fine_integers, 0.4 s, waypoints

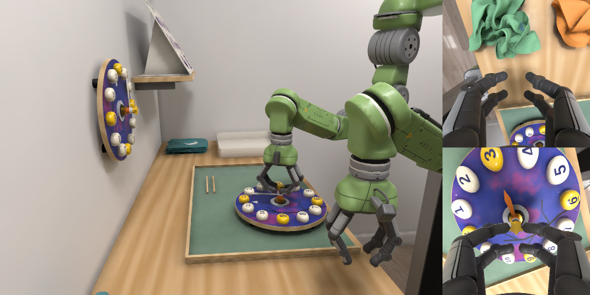R 489 -3 82, 0 0 -100, -88 48 0, 18, tips 19 -17 131, 18 17 131, -18 11 129, -18 -12 129. L 431 339 123, 0 0 -100, 98 -18 0, 29, tips 19 23 147, 18 -23 146, -18 -23 146, -18 22 146. Base. Camera 697 784 463, -5 -96 -29, -100 6 -2
48867,-328,8197,-16076,26978,-66,1789,1876,-1661,13112,1842,1728,13095,-1842,1139,12886,-1842,-1158,12901,43119,33904,12261,24087,20134,-51,2934,1858,2275,14658,1842,-2259,14643,-1842,-2280,14648,-1842,2232,14642,0,0,0

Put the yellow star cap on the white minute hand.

48969,-289,7366,-16199,26918,-68,242,1870,-1298,12954,1842,1194,12859,-1842,1165,12902,-1842,-1124,12899,43119,33889,12268,24090,20136,-67,2922,1858,2218,14647,1842,-2293,14652,-1842,-2315,14657,-1842,2219,14635,-6,1,1
